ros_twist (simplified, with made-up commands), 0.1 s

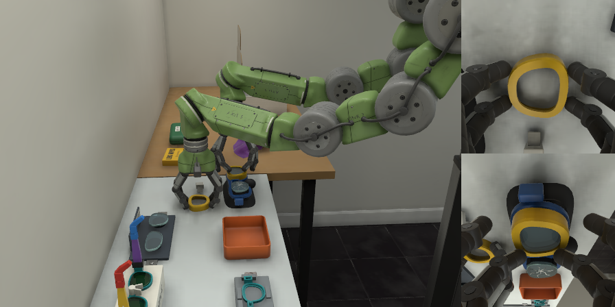R 514 -67 58, -11 42 -90, -96 -27 -1, 82, tips 18 -49 147, 18 49 147, -18 23 146, -18 -20 147. L 588 59 15, 0 0 -100, 96 27 0, 50, tips 19 34 145, 18 -32 146, -18 -33 146, -18 35 146. Base. Camera 308 971 568, 19 -89 -40, -98 -20 -2

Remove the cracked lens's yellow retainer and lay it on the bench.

right_twist: {linear: {x: -0.003, y: -0.002, z: 0.002}, angular: {x: 0.00, y: 0.00, z: 0.00}}
right_gripper: {position: 0.082}
right_thumb: {thumb_x: 0.000, thumb_y: 0.000, thumb_z: 0.000}
right_index: {index_x: 0.000, index_y: 0.000, index_z: 0.000}
right_middle: {middle_x: 0.000, middle_y: -0.021, middle_z: -0.011}
right_ring: {ring_x: 0.000, ring_y: -0.018, ring_z: -0.006}
left_twist: {linear: {x: 0.000, y: 0.000, z: 0.000}, angular: {x: 0.00, y: 0.00, z: 0.00}}
left_gripper: {position: 0.064}
left_thumb: {thumb_x: 0.000, thumb_y: 0.000, thumb_z: 0.000}
left_index: {index_x: 0.000, index_y: 0.000, index_z: 0.000}
left_middle: {middle_x: 0.000, middle_y: 0.000, middle_z: 0.000}
left_ring: {ring_x: 0.000, ring_y: 0.000, ring_z: 0.000}
cmd_vel: {linear: {x: 0.000, y: 0.000}, angular: {z: 0.00}}
